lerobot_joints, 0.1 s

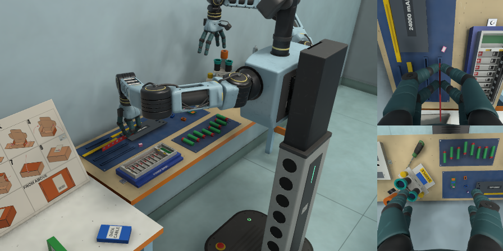R joints 125 35 -103 94 -61 96 147, 456 -131 317, 0 0 -100, 0 100 0, 112, tips 19 -66 131, 19 66 131, -19 66 131, -19 -66 131. L joints 99 72 -109 101 -88 77 -152, 462 364 86, 1 -4 -100, -100 0 -1, 0, tips 19 6 132, 19 -8 131, -19 -7 131, -19 7 131. Torso joints 633. Base. Camera -564 1216 901, 56 -66 -51, -75 -66 3
{"right_j1.pos": 125.3, "right_j2.pos": 35.1, "right_j3.pos": -102.9, "right_j4.pos": 94.1, "right_j5.pos": -61.0, "right_j6.pos": 96.2, "right_j7.pos": 147.3, "right_grip.pos": 100, "right_thumb_x.pos": 18.6, "right_thumb_y.pos": -65.8, "right_thumb_z.pos": 131.2, "right_index_x.pos": 18.6, "right_index_y.pos": 65.7, "right_index_z.pos": 131.2, "right_middle_x.pos": -18.6, "right_middle_y.pos": 65.7, "right_middle_z.pos": 131.2, "right_ring_x.pos": -18.6, "right_ring_y.pos": -65.7, "right_ring_z.pos": 131.2, "left_j1.pos": 98.7, "left_j2.pos": 71.9, "left_j3.pos": -109.2, "left_j4.pos": 100.8, "left_j5.pos": -87.9, "left_j6.pos": 77.2, "left_j7.pos": -152.0, "left_grip.pos": 0, "left_thumb_x.pos": 18.7, "left_thumb_y.pos": 6.3, "left_thumb_z.pos": 131.6, "left_index_x.pos": 18.6, "left_index_y.pos": -8.1, "left_index_z.pos": 131.4, "left_middle_x.pos": -18.6, "left_middle_y.pos": -7.5, "left_middle_z.pos": 130.8, "left_ring_x.pos": -18.6, "left_ring_y.pos": 7.2, "left_ring_z.pos": 130.6, "t1.pos": 633.3, "forward.pos": 0.0, "left.pos": 0.0, "turn_left.pos": 0.0}

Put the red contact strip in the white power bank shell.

{"right_j1.pos": 125.3, "right_j2.pos": 35.1, "right_j3.pos": -102.9, "right_j4.pos": 94.1, "right_j5.pos": -61.1, "right_j6.pos": 96.1, "right_j7.pos": 147.3, "right_grip.pos": 100, "right_thumb_x.pos": 18.6, "right_thumb_y.pos": -65.8, "right_thumb_z.pos": 131.2, "right_index_x.pos": 18.6, "right_index_y.pos": 65.7, "right_index_z.pos": 131.2, "right_middle_x.pos": -18.6, "right_middle_y.pos": 65.7, "right_middle_z.pos": 131.2, "right_ring_x.pos": -18.6, "right_ring_y.pos": -65.7, "right_ring_z.pos": 131.2, "left_j1.pos": 99.1, "left_j2.pos": 84.0, "left_j3.pos": -108.4, "left_j4.pos": 115.4, "left_j5.pos": -88.5, "left_j6.pos": 78.3, "left_j7.pos": -149.0, "left_grip.pos": 0, "left_thumb_x.pos": 18.7, "left_thumb_y.pos": -3.1, "left_thumb_z.pos": 127.6, "left_index_x.pos": 18.6, "left_index_y.pos": 5.4, "left_index_z.pos": 125.4, "left_middle_x.pos": -18.6, "left_middle_y.pos": 4.7, "left_middle_z.pos": 125.0, "left_ring_x.pos": -18.6, "left_ring_y.pos": -4.0, "left_ring_z.pos": 125.2, "t1.pos": 633.3, "forward.pos": 0.0, "left.pos": 0.2, "turn_left.pos": 0.0}
